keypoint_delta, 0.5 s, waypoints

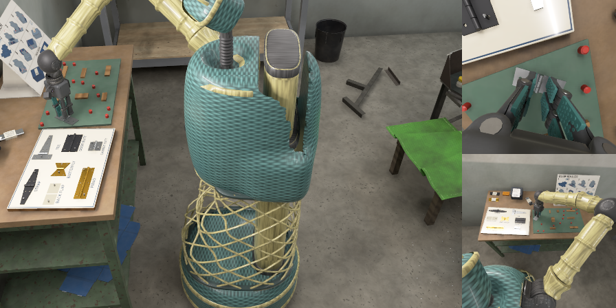R -676 1159 1549, 0 100 0, -85 0 52, 20. Base. Camera 1208, 0 67 74, 100 0 0

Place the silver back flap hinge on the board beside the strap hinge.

R500521500499500499500500500 B500500500
